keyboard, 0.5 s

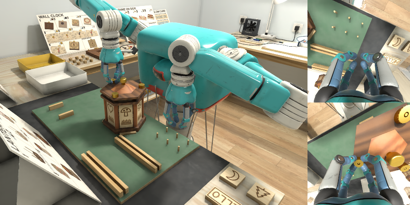R -147 353 823, 0 100 1, -42 0 -91, 16, tips 0 -15 123, 15 0 123, 0 14 123, -15 0 123. L 82 377 577, 1 100 0, 94 -1 33, 17, tips 0 15 123, 15 0 123, 0 -15 123, -15 0 123. Base. Camera 524, 1 48 88, 100 -2 0

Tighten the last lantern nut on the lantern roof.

R> e63 x15
